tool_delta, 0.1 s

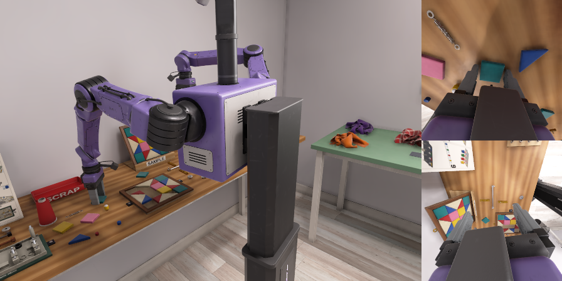R -133 244 1318, 0 100 0, 80 0 -60, 94. L -502 560 943, 0 100 0, -5 0 100, 59. Base. Camera 577, -2 33 94, 100 5 0

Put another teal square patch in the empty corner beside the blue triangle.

R500500500 L500500501500500500482 B500500500
